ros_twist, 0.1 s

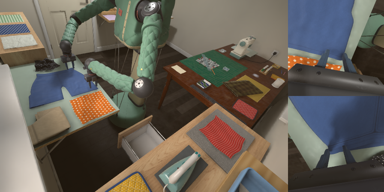R 570 -191 830, 0 0 -100, 100 1 0, 42. L 497 130 830, 0 0 -100, -100 -1 0, 42. Base. Camera 837 1038 1663, -53 -50 -69, -78 61 16

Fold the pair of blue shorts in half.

right_twist: {linear: {x: 0.000, y: 0.000, z: 0.000}, angular: {x: 0.00, y: 0.00, z: 0.00}}
right_gripper: {position: 0.042}
left_twist: {linear: {x: -0.002, y: 0.010, z: -0.007}, angular: {x: 0.00, y: 0.00, z: 0.00}}
left_gripper: {position: 0.042}
cmd_vel: {linear: {x: 0.000, y: 0.000}, angular: {z: 0.00}}
